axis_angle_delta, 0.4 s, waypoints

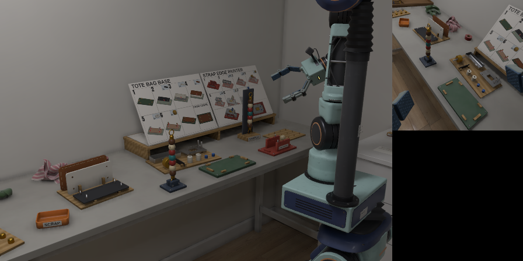R 340 -163 358, 69 55 -47, 72 -55 41, 138. Base. Camera -505 1171 677, 66 -69 -30, -72 -69 -1

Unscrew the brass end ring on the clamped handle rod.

position: 0.0 0.0 0.0
